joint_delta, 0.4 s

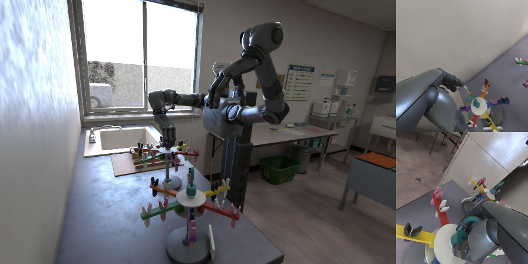R joints 97 10 -64 65 105 -65 -24, 512 266 221, 0 0 -100, -13 99 0, 20, tips 17 29 123, 25 67 125, 6 66 124, -14 64 121. L joints 28 101 19 74 94 -101 -5, 440 605 460, 0 0 -100, -100 0 0, 96, tips 17 13 122, 29 -106 123, 6 -107 125, -18 -107 121. Torso joints 651. Base. Camera 781 1092 535, -44 -86 -28, -90 44 6

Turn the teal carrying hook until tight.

R500510490522486519538484t505536483i498477491m500490496r500498500 L500500501498499500498500 B500500500
